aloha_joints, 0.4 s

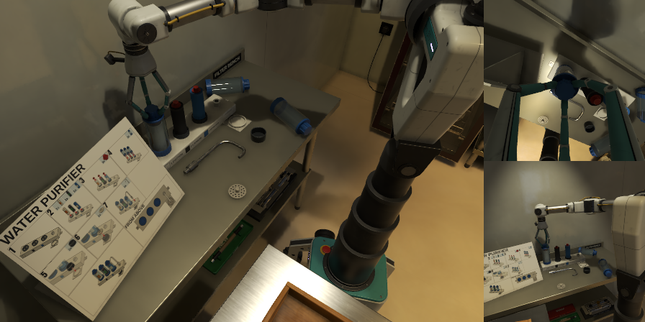R joints 85 12 -88 61 85 -88 163, 715 -47 207, 0 0 -100, -41 -91 0, 33, tips 0 -23 198, 21 12 199, -20 12 199. Torso joints 459. Base. Camera 270 683 884, 15 -65 -74, -97 -23 0
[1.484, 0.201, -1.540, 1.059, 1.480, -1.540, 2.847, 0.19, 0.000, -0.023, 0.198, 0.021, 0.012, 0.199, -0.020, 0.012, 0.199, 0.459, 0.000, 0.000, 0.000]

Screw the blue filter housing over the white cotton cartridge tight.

[1.485, 0.204, -1.540, 1.061, 1.481, -1.539, 2.896, 0.11, 0.000, -0.001, 0.191, -0.010, -0.006, 0.186, 0.010, -0.003, 0.187, 0.459, 0.000, 0.000, 0.000]
